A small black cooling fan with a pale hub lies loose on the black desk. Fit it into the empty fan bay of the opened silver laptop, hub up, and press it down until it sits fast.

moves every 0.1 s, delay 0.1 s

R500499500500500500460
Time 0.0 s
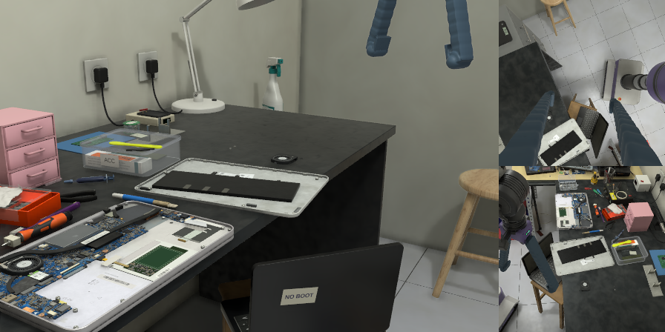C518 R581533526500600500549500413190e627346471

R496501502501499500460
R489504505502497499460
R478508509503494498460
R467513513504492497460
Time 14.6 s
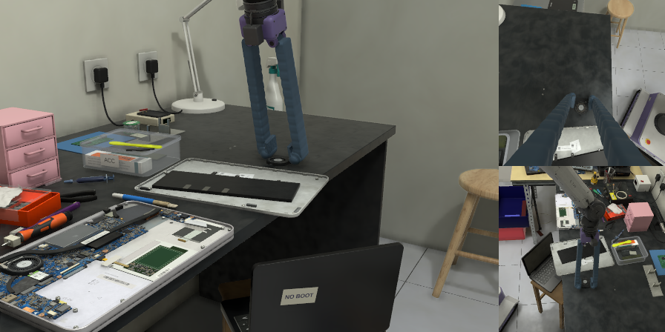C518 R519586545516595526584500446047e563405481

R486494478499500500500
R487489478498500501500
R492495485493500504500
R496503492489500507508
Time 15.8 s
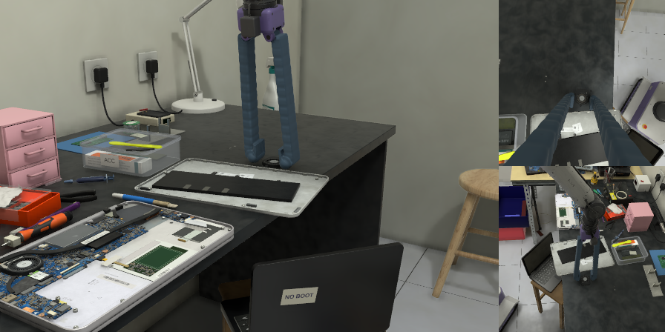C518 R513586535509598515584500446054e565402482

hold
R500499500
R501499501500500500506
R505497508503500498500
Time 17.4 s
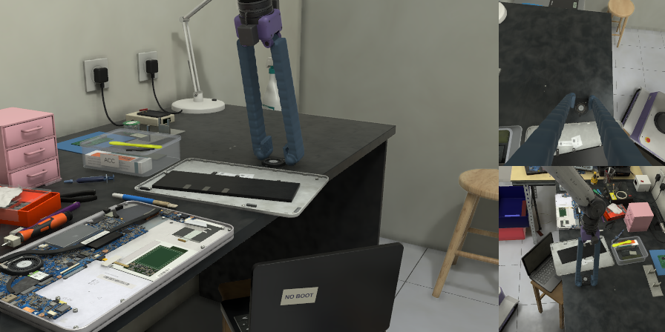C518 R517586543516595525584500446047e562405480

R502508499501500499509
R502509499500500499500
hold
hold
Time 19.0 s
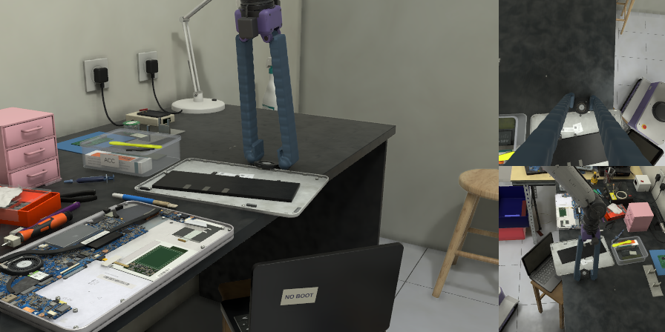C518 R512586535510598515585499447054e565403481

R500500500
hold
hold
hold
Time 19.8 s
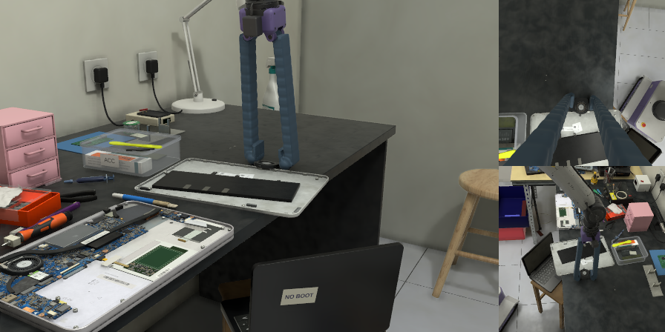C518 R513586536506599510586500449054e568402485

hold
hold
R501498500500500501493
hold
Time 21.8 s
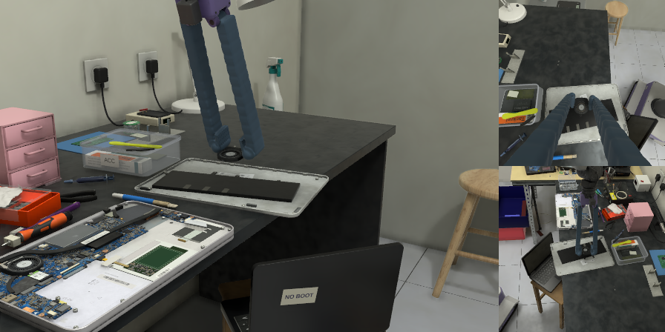C518 R492573510519593531584502445048e551404453

R469499460507501497500
R469498460507501497500
R468499461508501497500
R468498461508500498500
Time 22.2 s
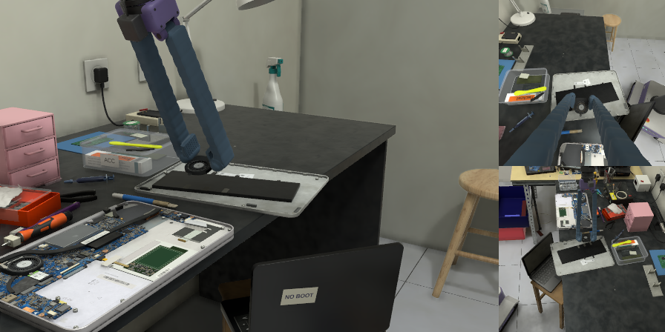C518 R478572492525588541583503444048e540418436

R469499462506500498500
R470500463504500499500
R472502467502500500500
R476502470
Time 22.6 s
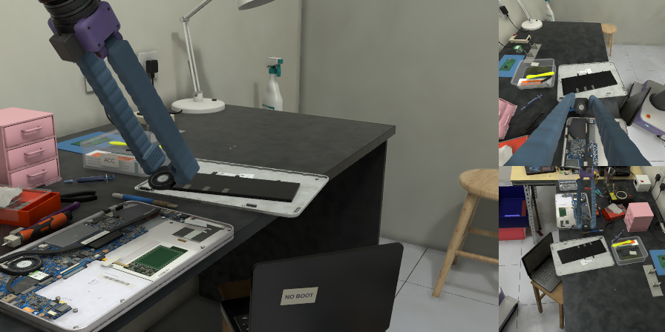C518 R463573473529582549582505443048e532444418

R482503478
R487505485
R493505492
R498503498
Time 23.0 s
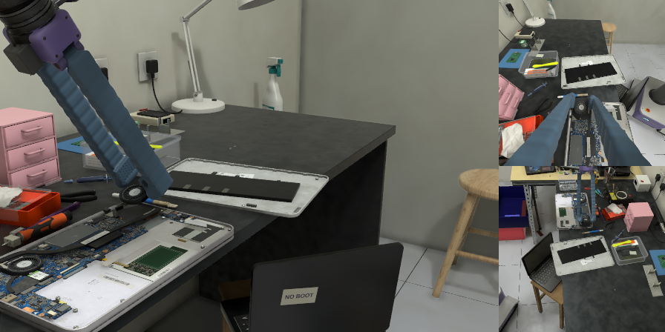C518 R456575463528582549582505443048e530457413

R500501500
hold
hold
R501499501
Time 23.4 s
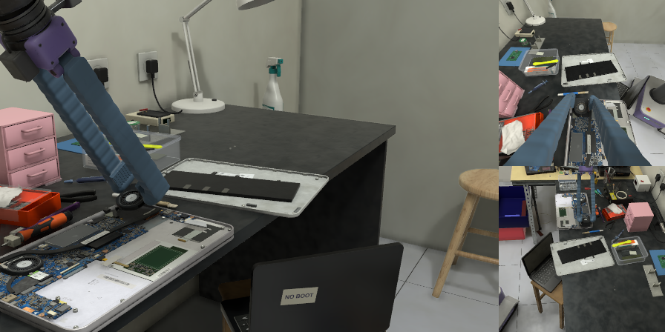C518 R456576463528582549582506443048e530457413

R501499501
hold
hold
hold
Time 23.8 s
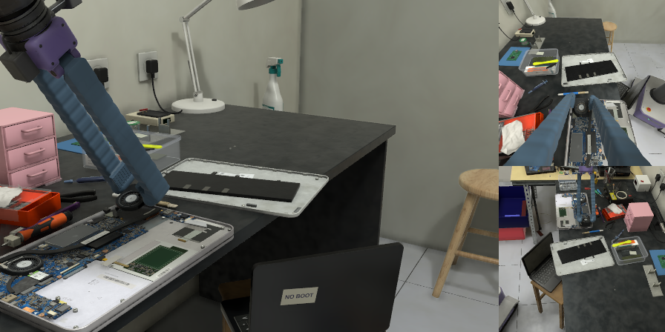C518 R455576463528582549582506443048e530457413

hold
R501498501
hold
hold
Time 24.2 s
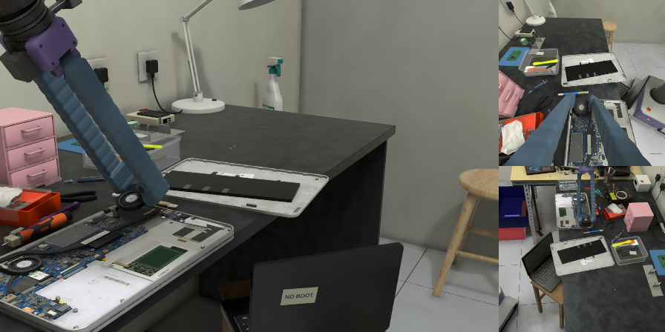C518 R456576463528582549582506443048e530457413

R501498500
hold
R501500500
R502504500
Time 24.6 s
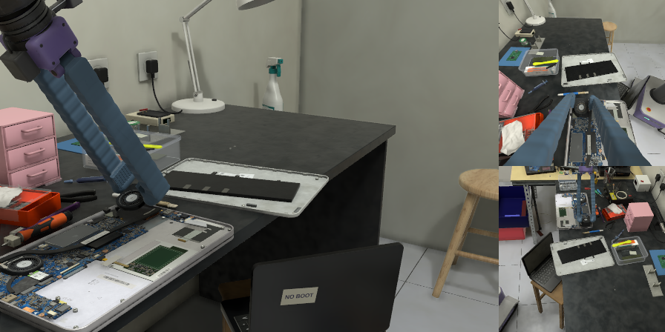C518 R456576463528583549582506443048e530456413

R502506500
R502505501
R501503501
hold
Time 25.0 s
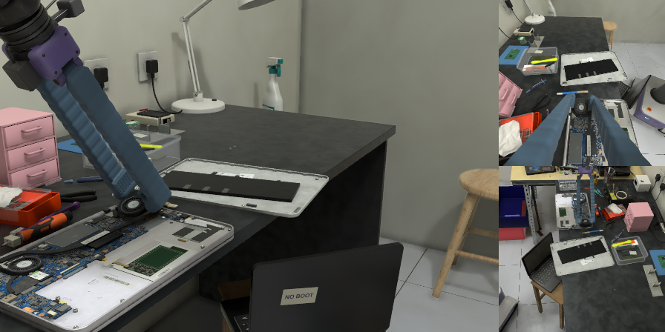C518 R456579463528582549582506443048e530458413

R500499500500500500505
hold
hold
hold
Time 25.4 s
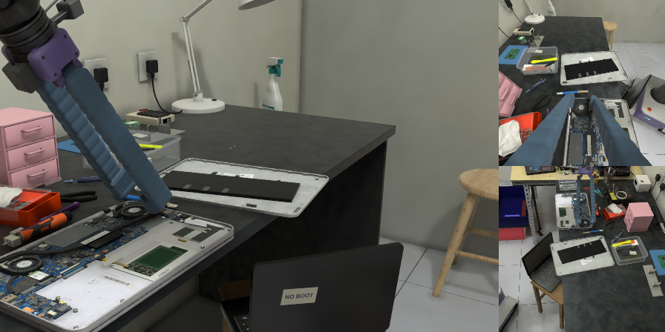C518 R456579463528582549582506443053e529459413

R501498500
R501496500
hold
hold
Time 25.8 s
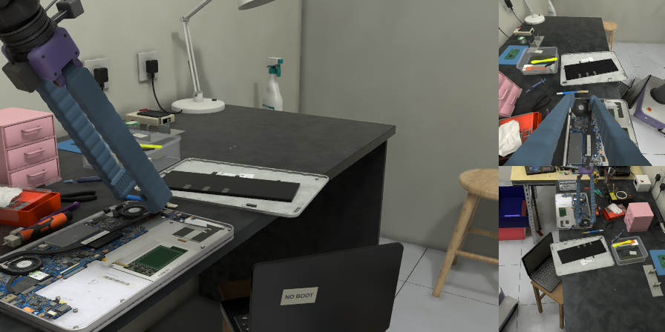C518 R456579463528582549582506443053e529458413

hold
R500498503499498499461
R500499504498496497500
R501501504498495497500
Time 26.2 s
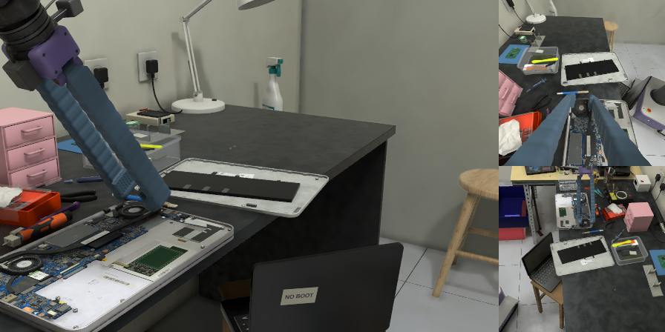C518 R456579464528582549584504445035e530458414

R500503503498495497500
R501502502
R501505502500499500500
R502506502
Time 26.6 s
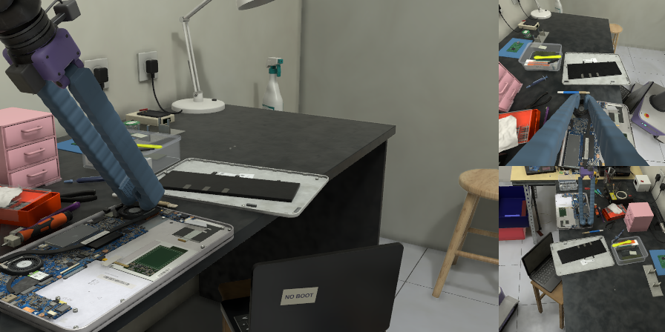C518 R456580465529583549586500450014e529461415

R502508502
R502511503
R503513504
R503514504
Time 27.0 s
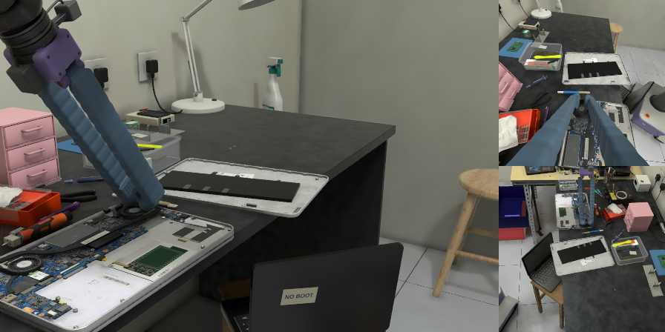C518 R456581465528583548587500450014e529461415

hold
hold
R502505503
R501495501
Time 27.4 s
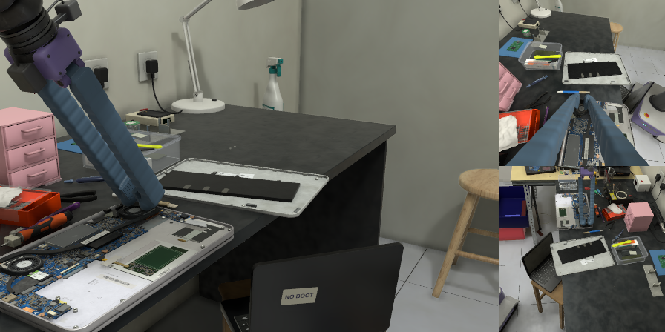C518 R456581465528583548587499450014e529461415

R499479498
R496462493501500500540
R492454487500500500540
R492459485500500500540
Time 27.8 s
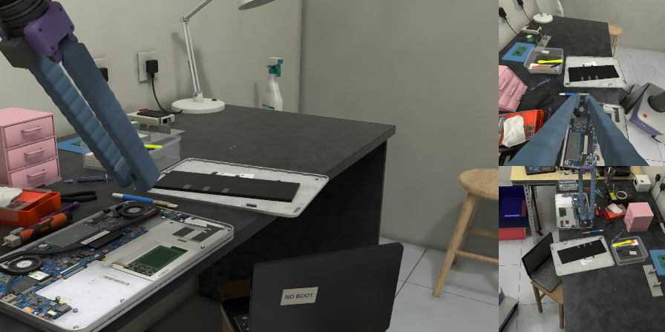C518 R454570463528583549587500450020e530457414

R494468487501500500540
R497478491501500500525
R497485493
R498486493
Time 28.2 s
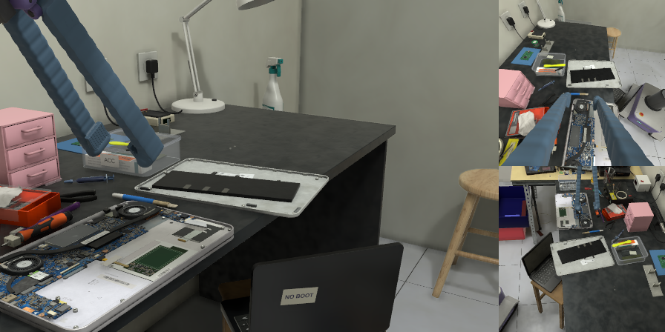C518 R451557457527583549587501450080e530459410

R500489494
R503493497
hold
hold
